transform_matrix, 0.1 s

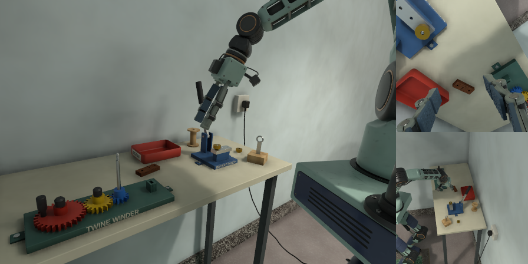R 379 281 170, 1 42 -91, -100 1 0, 71. Camera -257 454 316, 93 -23 -27, -23 -97 5
matrix: -0.004 -1.000 0.007 0.379 -0.907 0.006 0.421 0.281 -0.421 -0.004 -0.907 0.170; gripper: 0.071

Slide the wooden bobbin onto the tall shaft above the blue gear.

matrix: 0.009 -1.000 0.002 0.415 -0.907 -0.007 0.421 0.239 -0.421 -0.006 -0.907 0.163
